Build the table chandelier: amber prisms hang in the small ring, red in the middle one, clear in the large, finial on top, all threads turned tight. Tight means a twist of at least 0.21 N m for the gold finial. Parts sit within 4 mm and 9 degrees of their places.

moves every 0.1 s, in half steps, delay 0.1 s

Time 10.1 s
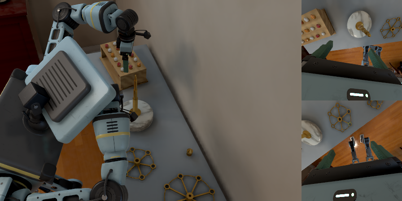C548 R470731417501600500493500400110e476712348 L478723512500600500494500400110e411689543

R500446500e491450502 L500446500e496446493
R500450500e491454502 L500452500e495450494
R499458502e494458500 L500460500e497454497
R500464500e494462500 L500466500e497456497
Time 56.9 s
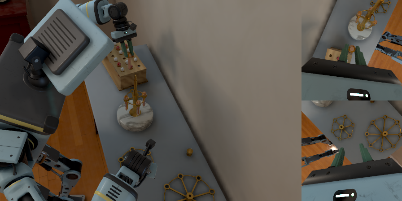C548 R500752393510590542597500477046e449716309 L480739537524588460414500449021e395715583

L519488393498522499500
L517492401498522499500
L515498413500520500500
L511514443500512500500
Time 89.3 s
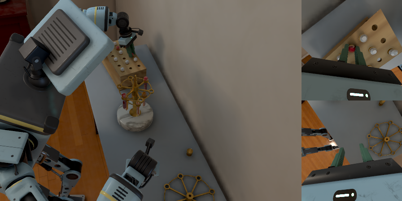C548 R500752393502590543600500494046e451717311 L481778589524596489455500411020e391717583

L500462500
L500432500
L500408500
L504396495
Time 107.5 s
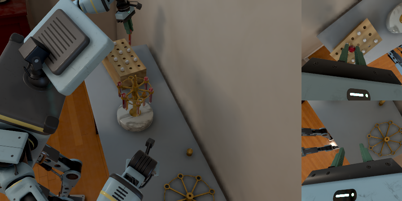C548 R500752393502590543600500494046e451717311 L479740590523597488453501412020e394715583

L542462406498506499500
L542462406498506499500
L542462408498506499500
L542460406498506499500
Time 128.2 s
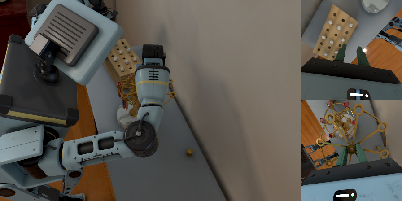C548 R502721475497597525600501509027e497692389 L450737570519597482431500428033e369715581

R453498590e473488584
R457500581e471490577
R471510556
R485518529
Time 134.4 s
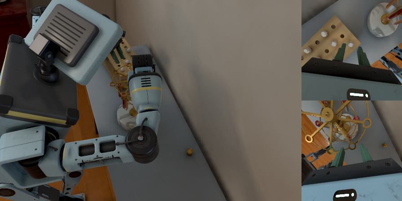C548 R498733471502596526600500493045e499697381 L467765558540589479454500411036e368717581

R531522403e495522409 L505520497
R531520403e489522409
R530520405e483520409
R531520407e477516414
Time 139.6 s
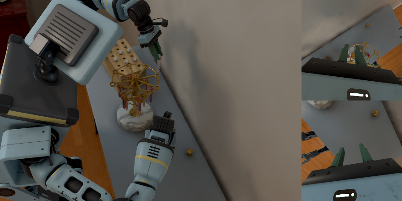C548 R515752417502597526600500493045e487712332 L513712507542588479456500410021e433680567

L500512500
L501530498
L501552498
L498566499
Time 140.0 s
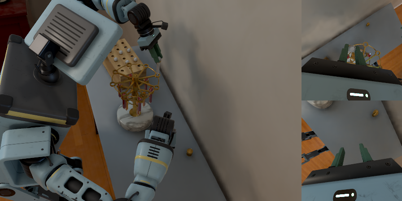C548 R515752417502597526600500493045e487712332 L513715507542588479456500410021e433681568

L498572499e500534513
Re500494500 L500572500
L500558500
L498536499500500500512
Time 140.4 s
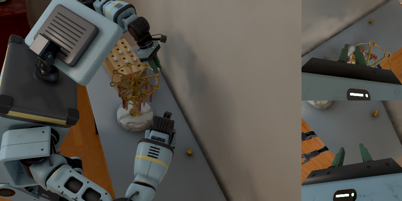C548 R515752417502597526600500493045e487712332 L513733507542588479456500410021e433688570

L500518500
L500504500
hold
hold
hold
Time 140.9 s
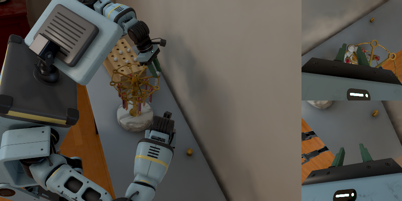C548 R515752417502597526600500493045e487711332 L513736507542589479456500410033e433689571

L497478503500500500503
L492460512
L477466537501500502500
L463486562503500505500
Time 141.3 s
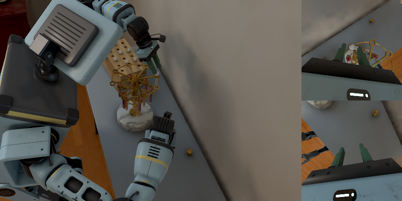C548 R515752417502597526600500493045e487711332 L513732508542588479456500410036e432688571

L452496580503500505500e435522535
L446500584502500507500e432528534
L447504587504500507500e430532532
L447512587504500507500
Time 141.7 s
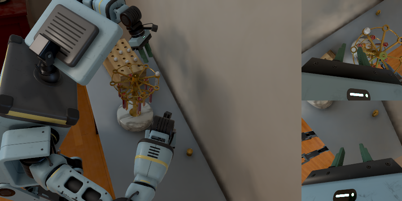C548 R515752417502597526600500493045e487712332 L501730527538591481456500410036e418691578

L449526583504500507500
L451538581504500507500
L455552576504500507500
L460562572504498507500
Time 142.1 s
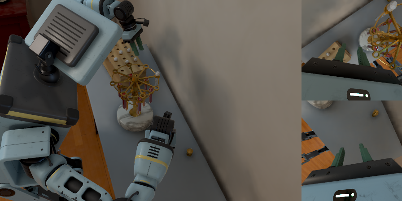C548 R515752417502597526600500493045e487712332 L490736545533593484455500410036e403699583

L462570566504500507500
L464572565504500507500
L465572563504500507500
L463572562504500507500
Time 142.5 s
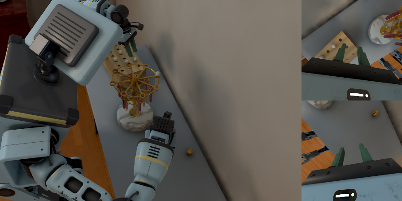C548 R515752417502597526600500493045e487712332 L482752560528595486456500410036e392706584

L466568559504498507500
L470564554
L480554534503500503500
L489540517
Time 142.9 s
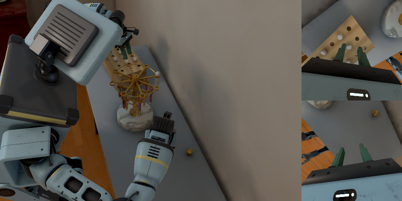C548 R515752417502597526600500493045e487712332 L475766572524596488456500410036e385711584

L496520505
L499506502500500500500
hold
hold
L502516499
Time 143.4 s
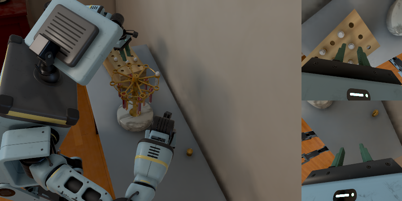C548 R515752417502597526600500493045e487711332 L474770573523597489456500410036e384712584

L505532497
L502534499
L500528500
L500516500
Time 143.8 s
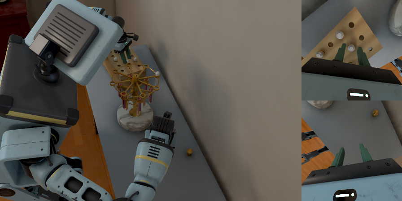C548 R515752417502597526600500493045e487712332 L475776573523597489456500410036e385712584

hold
hold
L500500500500500500464
hold
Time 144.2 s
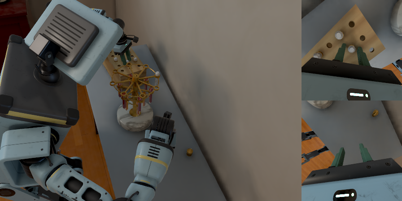C548 R515752417502597526600500493045e487711332 L475778573523597489456500410036e386712584

hold
hold
L500496500
L500474500
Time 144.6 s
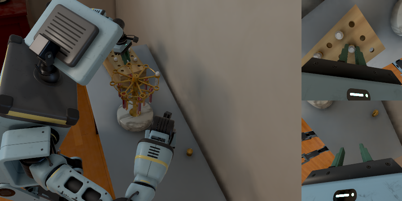C548 R515752417502597526600500493045e487711332 L475778573523597489456500410020e386712584

L500448500
L500420500
L501402498
L498394491500502500500
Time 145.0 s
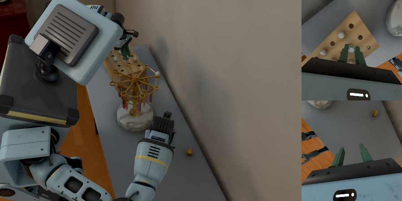C548 R515752417502597526600500493045e487712332 L475767573523597489456500410020e384711584

L494396479500506500500
L486408454499516502500
L479422431499528502500
L474430419500534500500
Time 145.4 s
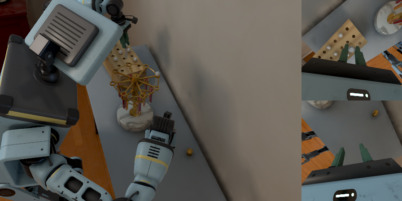C548 R515752417502597526600500493045e487711332 L473745568522597488451500413020e385708584

L470432416498534499500
L470432416498534499500
L470434416499532502500e527476502
L471434414499532502500
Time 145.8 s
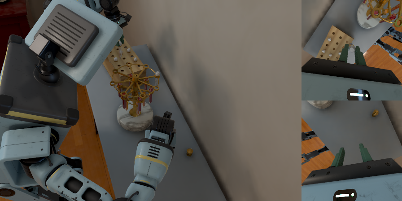C548 R515752417502597526600500493045e487712332 L466729550519597482430501428020e388704584

R500500500 L472434412498534501500
L474432411498534499500
L477438410498534499500
L487448402498536499500e557448483
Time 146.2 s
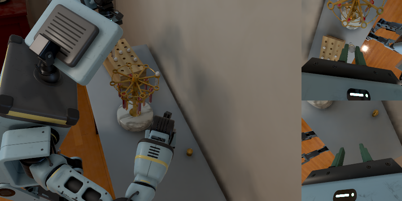C548 R515752417502597526600500493045e487712332 L460714531514597478415500448020e395696583

L499460398498536499500
L510478395499536502500
L519490393500534500500
L524502399498532499500e581458459
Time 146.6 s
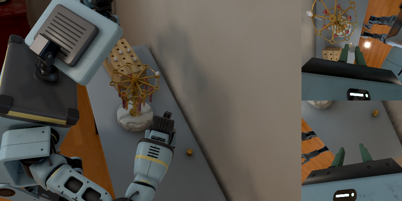C548 R515752417502597526600500493045e487712332 L459706509507597476404500473020e410683578

L523512415498528499500e574474461
L516524446498518499500
L507530475
L502520494
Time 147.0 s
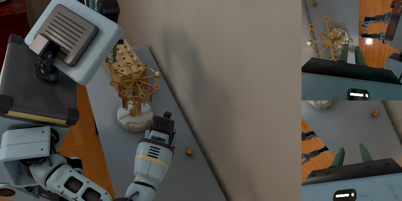C548 R515752417502597526600500493045e487711332 L463708491502597475400500493020e425676570

hold
hold
hold
L502512501
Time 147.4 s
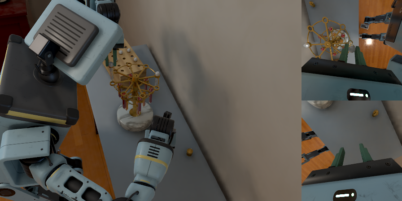C548 R515752417502597526600500493045e487711332 L463711490502597474400500493020e425677570

L504528501
L502550501
L500566500
L500576500e507534510
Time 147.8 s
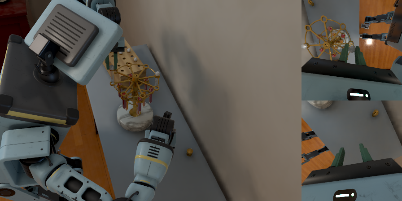C548 R515752417502597526600500493045e487711332 L463717490502597474400500493020e425679571

L500576500
L499560502
L499538502500500500513
L500518500
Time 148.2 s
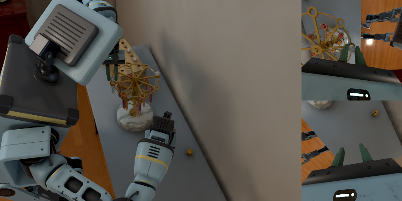C548 R515752417502597526600500493045e487711332 L463733490502597474400500493020e426685573

hold
hold
L500500500
hold
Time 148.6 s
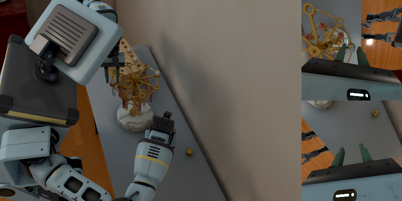C548 R515752417502597526600500493045e487711332 L463735490502597474400500493033e426686573

hold
hold
hold
hold
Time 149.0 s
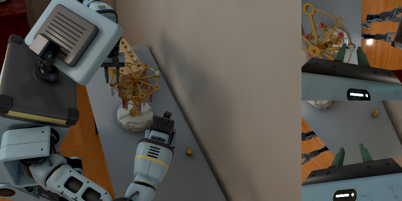C548 R515752417502597526600500493045e487711332 L463735490502597474400500493033e427686573

hold
hold
L501478504500500500503
L502458515500498500500
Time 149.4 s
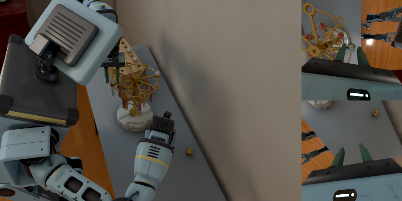C548 R515752417502597526600500493045e487711332 L463735490502597474400500493033e427686573

L505468545498494499500
L509486576494490498500e440538534
L512496595494486498500
L514498602494484498500
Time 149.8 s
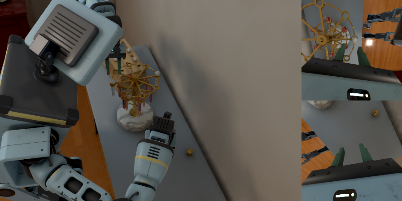C548 R515752417502597526600500493045e487711332 L465729499503596472401500489036e418688577

L516498601495486496500
L516502601495486496500
L516512601496484499500
L519524599496484499500
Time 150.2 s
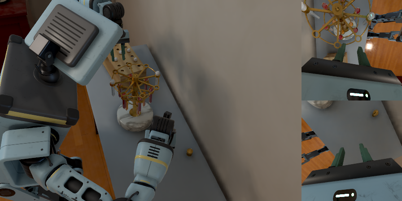C548 R515752417502597526600500493045e487711332 L468728522509594468403502478036e402697583

L522536594494484498500
L524546588494484498500
L526558583494484498500
L527564577495486496500
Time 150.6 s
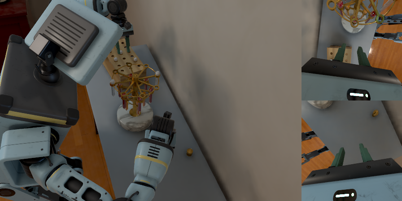C548 R515752417502597526600500493045e487712332 L473736543514593465406501466036e393704584

L528566575497486497500
L526566574496484499500
L526566574494484498500
L526566574495484496500
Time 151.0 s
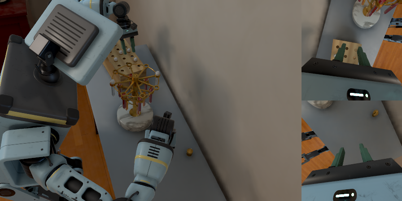C548 R515752417502597526600500493045e487711332 L478748558518591463410501457036e391707584

L525564572497486497500
L523560563497488497500
L517552542499492498500
L508542521498496499500
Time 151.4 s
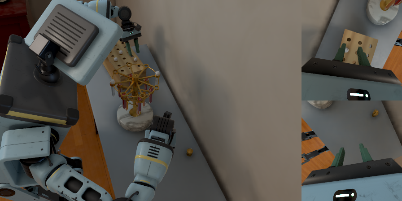C548 R515752417502597526600500493045e487711332 L485764575525589461416500446036e395708584

L502522507500498500500
L499506502
hold
hold
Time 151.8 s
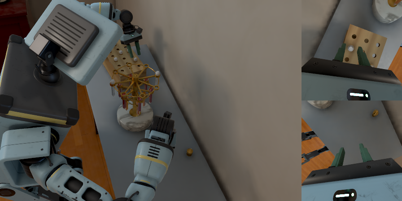C548 R515752417502597526600500493045e487711332 L486770578526588461417500445036e397709584

L500516500
L502532499
L500534500
L500526500
